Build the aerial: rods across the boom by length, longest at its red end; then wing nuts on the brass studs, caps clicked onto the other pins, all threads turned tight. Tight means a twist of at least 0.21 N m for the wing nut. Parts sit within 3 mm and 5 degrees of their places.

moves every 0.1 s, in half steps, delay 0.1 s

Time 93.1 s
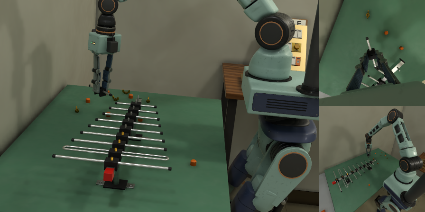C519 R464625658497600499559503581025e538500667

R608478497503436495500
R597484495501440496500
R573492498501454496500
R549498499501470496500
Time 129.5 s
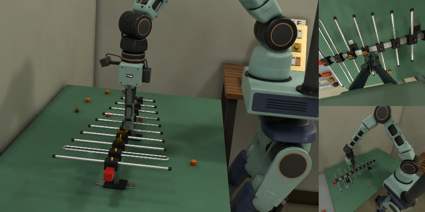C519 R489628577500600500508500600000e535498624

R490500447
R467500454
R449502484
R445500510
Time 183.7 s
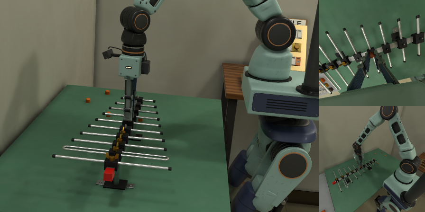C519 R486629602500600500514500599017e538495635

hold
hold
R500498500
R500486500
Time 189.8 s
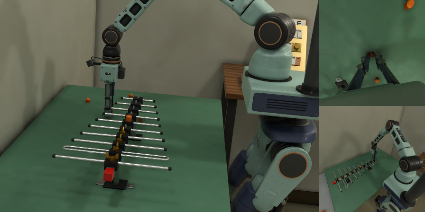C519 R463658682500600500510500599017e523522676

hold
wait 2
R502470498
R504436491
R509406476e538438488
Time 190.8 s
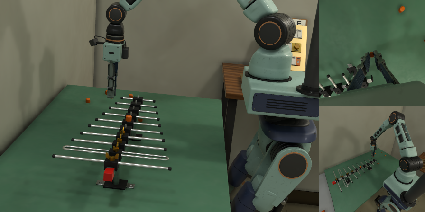C519 R467632671499600501510499599017e536502667

R537448398
R540460391
R541472389498500498500
R541482387
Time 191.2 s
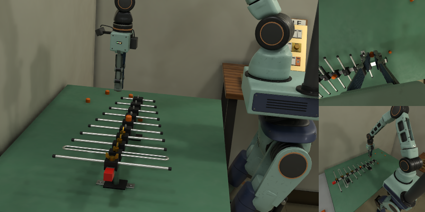C519 R476621648499600501510499599017e543492655

R542488384
R538492393
R534496404
R525500429
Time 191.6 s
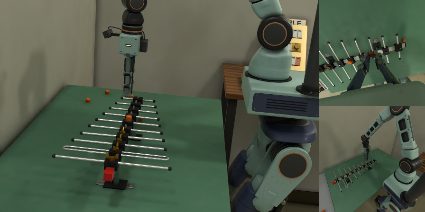C519 R485619624500600501510499599017e546488644

R515500458
R508500480
hold
hold
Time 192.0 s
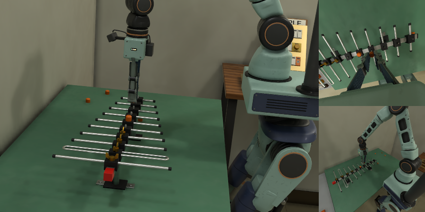C519 R488619616500600500510500600017e547488642

hold
hold
R498522500
R497544503
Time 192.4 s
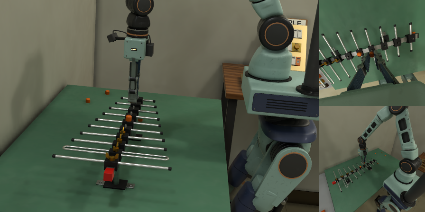C519 R488619616500600500510500600017e546489642

R496544501e470520504
R500532500
R502520502
R500512500
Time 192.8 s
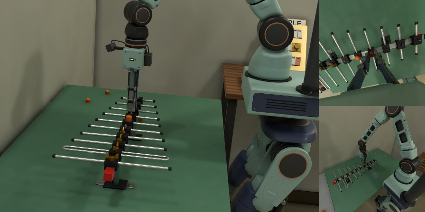C519 R488628616500600500510500599017e541492642

hold
hold
hold
R500502500500500500510
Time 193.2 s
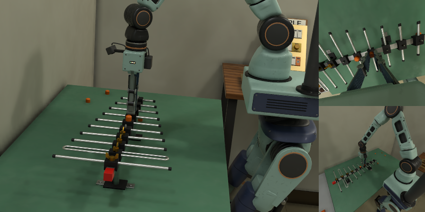C519 R487629616500600500510500600017e540493642

hold
hold
hold
R500492500
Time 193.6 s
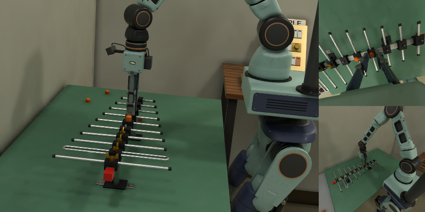C519 R487629616500600500510500600027e540493642

R500478500
R500476500500500500473
hold
R500498500
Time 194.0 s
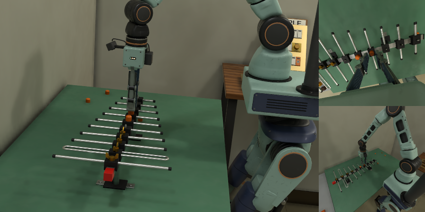C519 R487625616500600500510500600017e542491643

hold
hold
hold
R500504500
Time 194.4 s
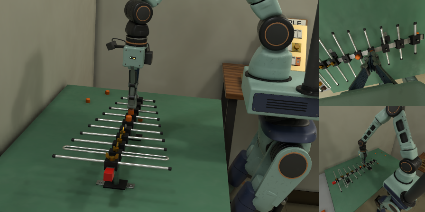C519 R487625616500600500510500600000e542491643

R500510500
R500512500
hold
hold
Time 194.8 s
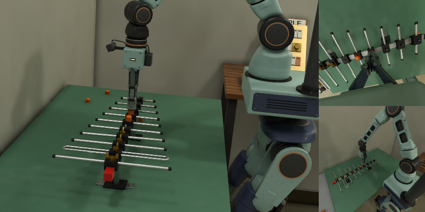C519 R487626616500600500510500600000e542492642

R500512500
R500522500
R498528500
R498532500
R498534500
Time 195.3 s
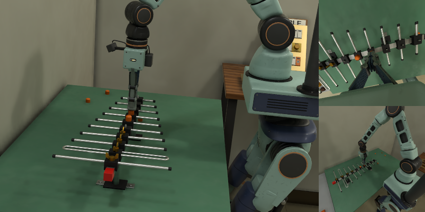C519 R488627616499600500510500600000e541492642

hold
hold
R498512500
R498492502500500498528
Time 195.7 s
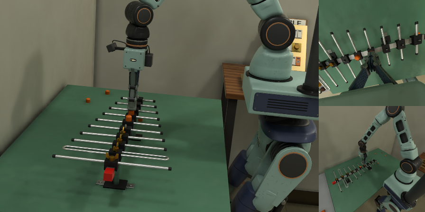C519 R487627616500600500510500600000e541492642

R495474515500502500500
R491462535500504502500
R482472569500508500500
R475488602500512500500
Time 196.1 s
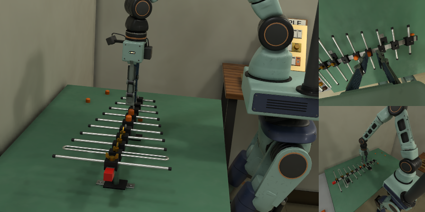C519 R485621624500600500513500599034e545489646

R472502615500514500500
R472510617500514500500
R472518617500514500500
R471520619500516502500e483524555
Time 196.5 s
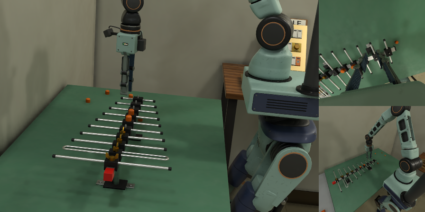C519 R479623649500600500523500597034e543492656

R472522617502516502500e481528555
R472524617502514502500e479532552
R472526615502512502500
R472526615500514502500
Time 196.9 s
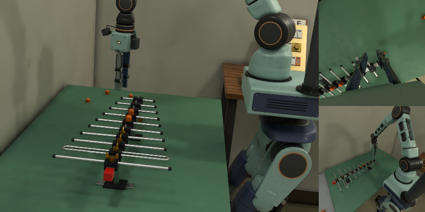C519 R473628675499600500534500594034e539499668

R472526613500514502500
R472528617502514502500
R472528613502514502500
R472530615502514502500
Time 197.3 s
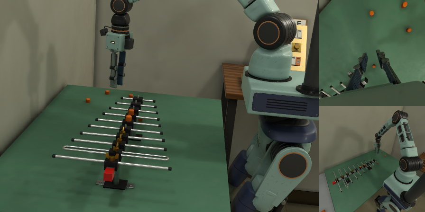C519 R467634700499600500544500590034e535510680

R472530615502514502500
R472530613502514502500
R470530613500512502500
R472530613500512502500
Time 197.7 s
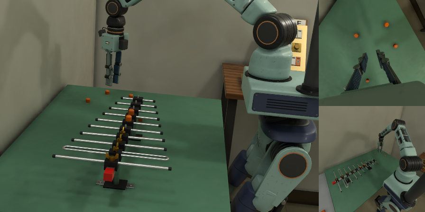C519 R461640725499600500553500585034e530526690

R474526604502512502500
R475520591502512502500
R480514568502508502500
R485508544502504502500
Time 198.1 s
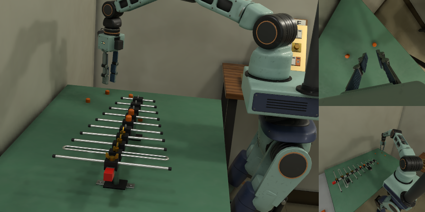C519 R456645745499600500560500580034e526548697

R490502521
R497500507502502502500
hold
R498498500
